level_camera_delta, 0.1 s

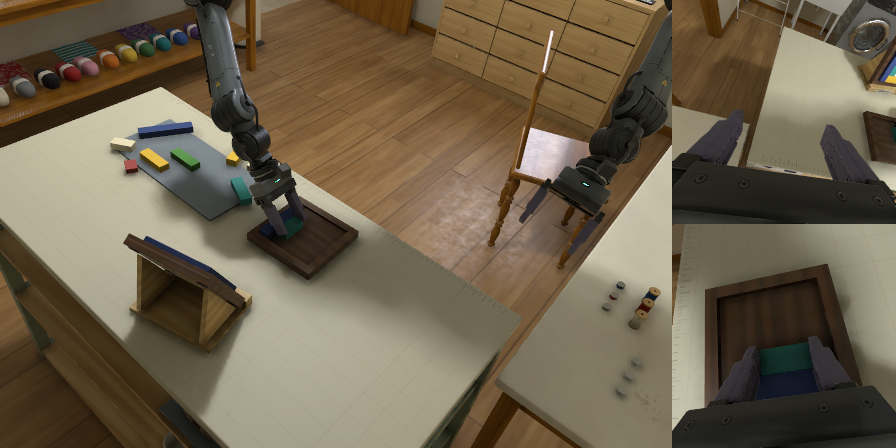R -20 894 957, 48 79 -38, -62 0 -79, 58. L 475 687 760, -54 64 -54, -77 -13 62, 94. Base. Camera 939, 7 68 73, 100 -10 0

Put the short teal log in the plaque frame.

R500501501500500500510 L500500500 B500500500
